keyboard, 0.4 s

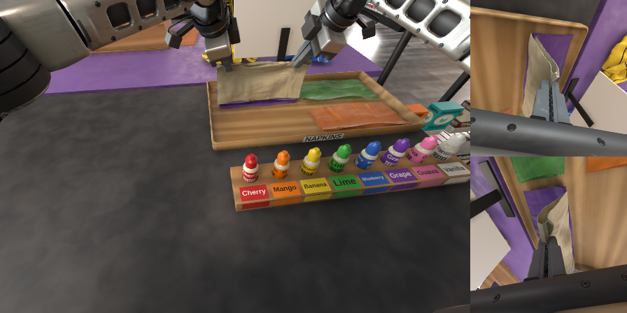R 164 224 537, -31 86 41, 12 46 -88, 2. L -18 223 513, 19 85 49, -12 -47 87, 2. Base. Head -8 48. Camera 367, 0 74 67, 100 0 0

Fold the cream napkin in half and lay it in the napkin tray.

R> f3 s2 z2 L> f3 s2 x2
